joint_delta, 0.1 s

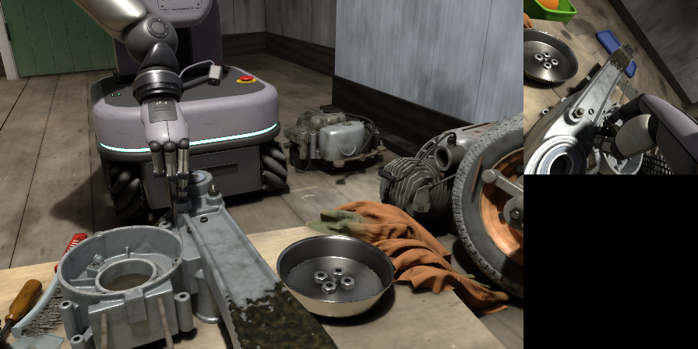R joints 110 28 37 104 47 44 -71, 535 -98 217, 0 1 -100, 99 -11 0, 8, tips 13 25 104, 13 53 105, 5 37 56, -8 35 49. Torso joints 158. Camera 1096 -178 465, -87 30 -39, 34 94 -4

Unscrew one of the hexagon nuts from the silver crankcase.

R446413574414683745711502t500500501i500500500m500500503r500499505
